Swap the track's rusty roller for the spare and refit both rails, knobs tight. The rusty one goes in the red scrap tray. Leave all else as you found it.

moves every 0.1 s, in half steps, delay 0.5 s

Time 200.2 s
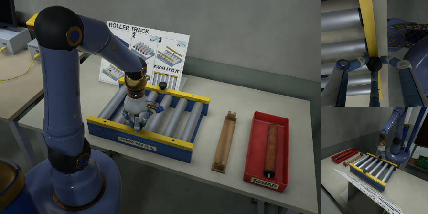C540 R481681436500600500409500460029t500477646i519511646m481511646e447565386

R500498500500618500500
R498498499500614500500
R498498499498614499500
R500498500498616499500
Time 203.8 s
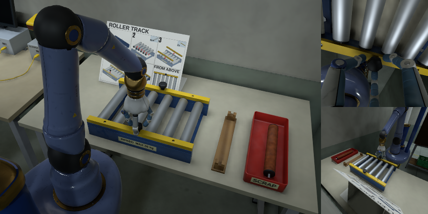C540 R481682436500600500597500474045t500469646i527515647m474515647e446565386

R500500500501384503500
R500500500500384500500
R500500500500384500500
R500500500500384500500
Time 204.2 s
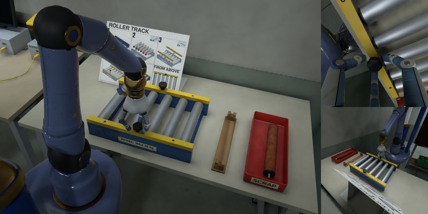C540 R481681436500600500589500545045t500469646i527515647m474515647e447565386

R500498500499386502500
R500498500499386502500
R500500500502384501500
R500500500502384501500
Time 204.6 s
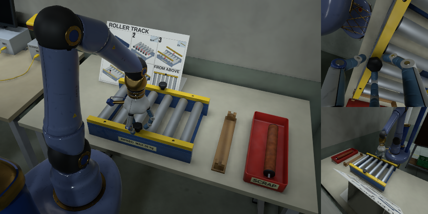C540 R481682436500600500515500599045t500469646i527515647m474515647e447565386

R500500500500384500500
R500500500500384500500
R500500500500384500500t500502500i497498500m503498500
R500500500500384500500t500505500i495497500m505497500
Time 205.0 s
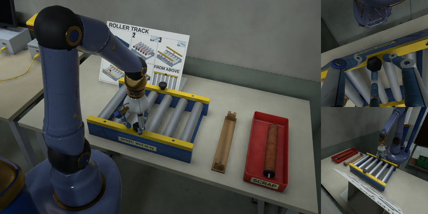C540 R481681436500600500437500578045t500469646i527515647m474515647e447565386

R500500500500390500500
R500500500499412502500t500505500i495497500m505497500
R500498500499440502500t500505500i495497500m505497500
R500498500500470500500t500502500i495497500m505497500
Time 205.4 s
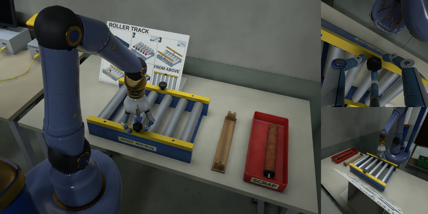C540 R481682436500600500401500516045t500469646i527515647m474515647e447565386

Rt500506498i492495496m508496496
Rt500518492i477486486m523488486
Rt500529484i465479473m535481473
R502500501500508500500t500531481i463478469m538480469
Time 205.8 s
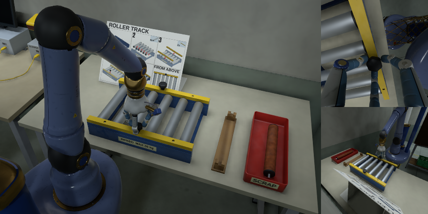C540 R481682436500600500414500448034t500474647i522512647m479512647e447565386

R500498500500546500500t500530482m537480471
R500498500500588500500i464478470
R501498498501610498500m537480471
R501498498501616498500
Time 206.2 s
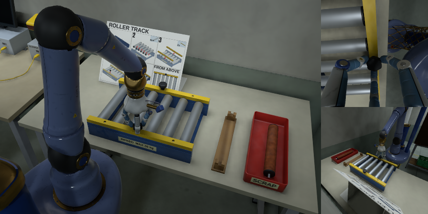C540 R481682436500600500419500441029t500476646i519512647m481510646e447565386

R501498498500616500500
R500498500500616500500
R500498500498616499500
R499498497498616499500
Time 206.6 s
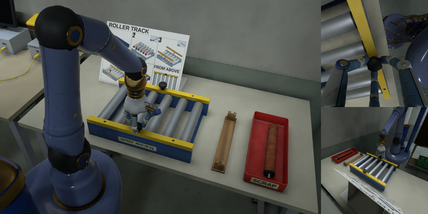C540 R481682436500600500402500479028t500477646i519512646m481510646e447565386

R499498497500616500500
R498498499501616498500
R498498499498616499500
R498498499498616499500
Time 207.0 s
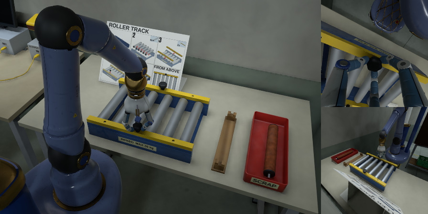C540 R481682436500600500425500566028t500477646i519512646m481510646e447565386

R498498499500616500500
R498498499501616498500i464477471m538481471
R498498499498616499500
R498498499498616499500
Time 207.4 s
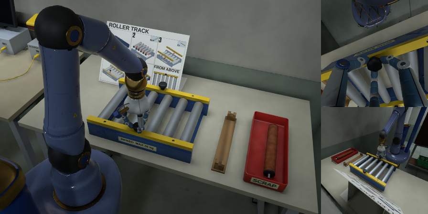C540 R481682436500600500489500599028t500477646i519512646m481510646e447565386

R498498499500616500500
R498498499501616498500
R497498501500616500500
R499498502500616500500
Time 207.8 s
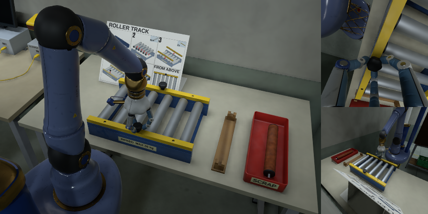C540 R481682436500600500574500567028t500478646i519512646m481510646e447565386

R499498502500616500500
R499498502498616499500
R499498502498616499500
R499498502501616498500
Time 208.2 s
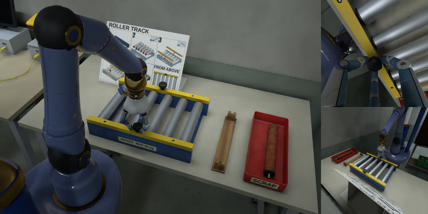C540 R481682436500600500600500490028t500478645i519512646m481511646e446565386

R500498500501616498500
R500498500500610500500t500522488i471481480m530485480
R500498500500588500500t500508497i489493495m511494495
R500498500500560500500t500499500i500501500m499500500
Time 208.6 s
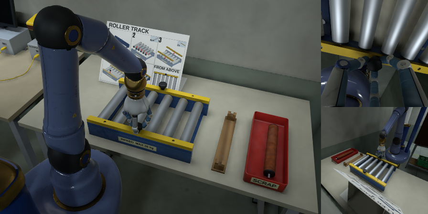C540 R481682436500600500567500426028t500478645i519512646m481511646e446565387

R502498501500532500500t500499500i500501500m499501500
R502498501500504500500t500499500i501501500m498501500
R500500500500456500500t500498500i501501500m499501500
R500500500500410500500t500495500i505503500m495502500
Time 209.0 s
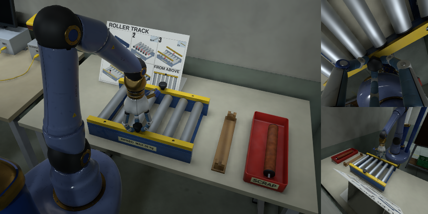C540 R481682436500600500494500400028t500477645i520511646m482511646e446565387

R500500500500388500500t500494500i506503499m495503499
R500500500499384502500t500496501i504502500m496502500
R500500500499384502500
R500500500501384503500
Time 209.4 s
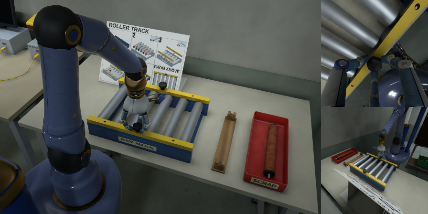C540 R481682436500600500487500401034t500475646i522513647m478512647e446565387

R500498500502384501500
R500498500500384500500
R500500500499384502500
R500500500499384502500
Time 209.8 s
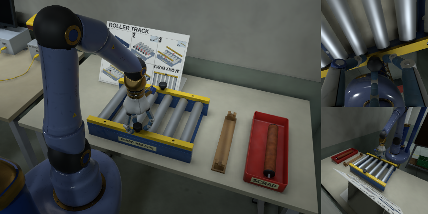C540 R481682436500600500563500423045t500469647i527516647m474515646e446565387

R500500500499384502500
R500500500500386500500
R500500500501384503500
R500500500501384503500
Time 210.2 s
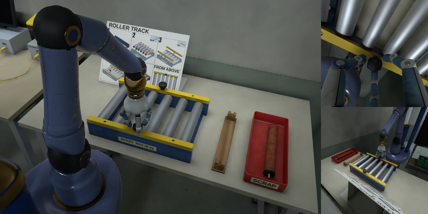C540 R481682436501600500599499485045t500469647i527516647m474515647e446565387

R500500500500384500500
R500500500500384500500
R500498500499384502500
R500500500499384502500
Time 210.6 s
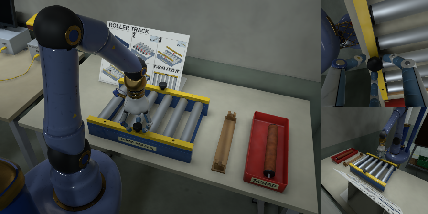C540 R481682436500600500578500563045t500469647i527516647m474515647e447565386

R500500500500384500500
R500500500500384500500
R500498500502384501500
R500500500501384503500
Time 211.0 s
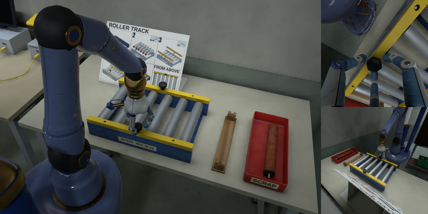C540 R481682436500600500506500600045t500469647i527516647m474515647e447565386

R501500498500386500500
R500500500500384500500t500504500i497498500m502499500
R500500500500384500500t500506500i496497500m504498500
R500500500500390500500t500506500i496497500m504498500
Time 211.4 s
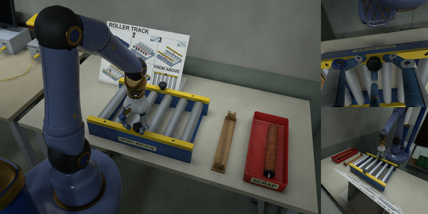C540 R481682436500600500422500563045t500469647i527516647m474515647e447565386

R500500500500412500500t500506500i495497500m504498500
R500498500500440500500t500503500i495497500m504498500
R500498500500470500500t500500499i495497500m504497500
R500500500500490500500t500500499i500499500m502499500
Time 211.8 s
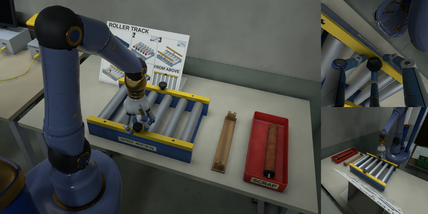C540 R481682436500600500400500495042t500471647i526515647m475515647e447565386

Rt500515494i485491492m515492493
R500500500t500527487i471483481m528485482
R500500500500508500500t500534480i462478469m537479470
R498498499500546500500
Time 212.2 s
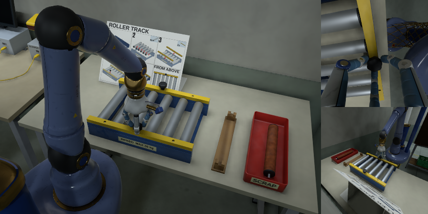C540 R481682436500600500418500443033t500476648i521513647m479512647e447565386

R498498499500588500500t500532481i463478470
R498498499500610500500m536479472
R498498499500616500500
R498498499500616500500
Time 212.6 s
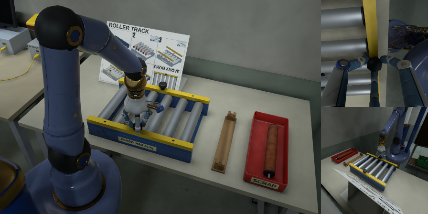C540 R481682436500600500419500442029t500478646i519512646m480511646e447565386

R498498499500616500500
R498498499500616500500
R498498499500618500500
R498498499498618499500
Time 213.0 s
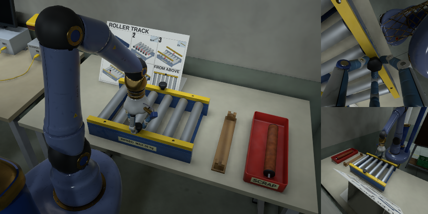C540 R481682436500600500400500509028t500478646i519511646m481512646e447565386

R500498500498616499500
R500498500500614500500
R500498500501614498500
R499498502501614498500
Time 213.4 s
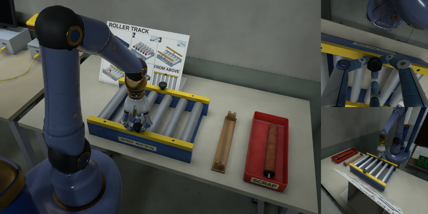C540 R481682436500600500439500579028t500478646i519511646m481512646e447565386

R499498502500616500500
R500498500500616500500
R500498500498616499500
R500498500499614497500
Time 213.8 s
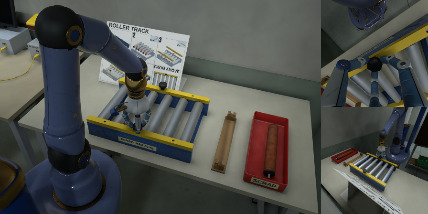C540 R481682436500600500508500600028t500478646i519511646m481512646e447565387

R500498500501614498500t500531482m535478472
R500498500501616498500
R500498500500614500500
R500498500498616499500
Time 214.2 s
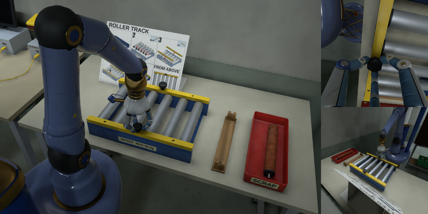C540 R481682436500600500579500561028t500478646i519511646m481512646e447565387

R500498500498616499500
R500498500500616500500
R500498500501610498500i461481471m533476472
R502498501499588497500i459484470m531474472
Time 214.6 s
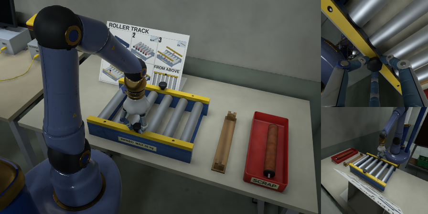C540 R481682436500600500599500484028t500478646i519511646m481512646e446565387

R504498501498562499500m528473473
R506498502500534500500i456487470m525471474
Ri455489470m525470474
Rt501531482i455489469m524468473
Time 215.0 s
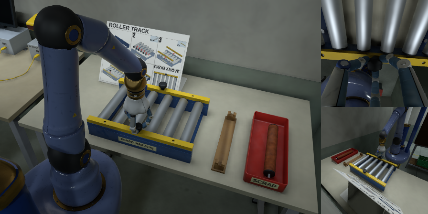C540 R481682435500600500547500412028t500478646i524507646m486515645e446565387

hold
R502498501498504499500t501531482i455490469m525466472
R502498501498512499500
R503498499500522500500t501531482i455492470m524465472
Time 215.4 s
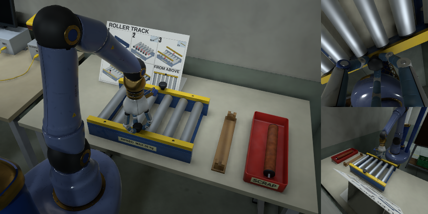C540 R481682436500600500522500402029t500478646i524505646m487517645e446565387

R503498499500536500500t501531481i454493469m524464471
R503498499500542500500t501531482i454494470m524463471
R502498501498530499500t501531482i454495470m523462471
Rt502531482i454496470m523461470
